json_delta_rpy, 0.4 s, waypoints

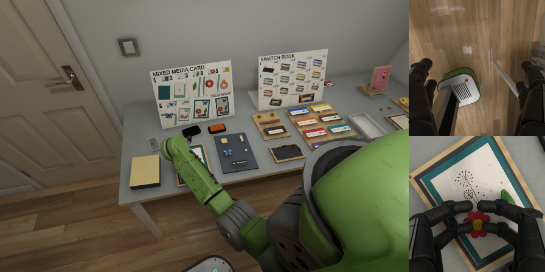R 538 -176 826, 24 -25 -94, -71 -71 0, 4, tips 18 -12 129, 18 8 128, -18 14 131, -18 -14 131. L 363 511 985, 8 3 -100, 93 -37 6, 126, tips 18 74 147, 18 -74 147, -18 -74 147, -18 74 147. Base. Head -27 51. Camera 100 -33 1586, 56 -29 -78, -45 -89 0

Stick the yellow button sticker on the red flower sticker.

{"right": {"position": {"x": 0.3, "y": -0.6, "z": -1.6}, "grip": 0.11, "thumb": {"thumb_x": 0.0, "thumb_y": -5.6, "thumb_z": 0.5}, "index": {"index_x": 0.0, "index_y": 8.5, "index_z": 1.6}, "middle": {"middle_x": 0.0, "middle_y": 2.5, "middle_z": -1.5}, "ring": {"ring_x": 0.0, "ring_y": -2.5, "ring_z": -1.5}}, "left": {"position": {"x": 0.3, "y": 0.0, "z": -0.1}, "rotation": {"roll": 0.0, "pitch": 0.1, "yaw": 0.0}}, "base": {"forward": 0.1, "left": 0.0, "turn_left": 0.0}}
